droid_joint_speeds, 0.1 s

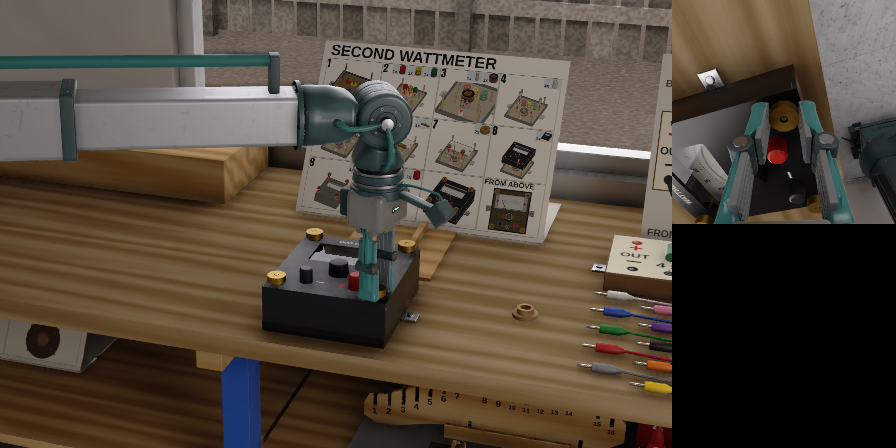R joints -23 88 239 239 0 -89 42, 911 372 85, 0 0 -100, -33 -95 0, 24. Torso joints 607. Base. Camera 1167 -916 702, -22 90 -38, 97 24 1

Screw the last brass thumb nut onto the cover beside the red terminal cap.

[0.00, 0.01, -0.001, -0.001, 0.01, -0.01, 2.27, 0.86, 0.000, 0.000, 0.000, 0.00]
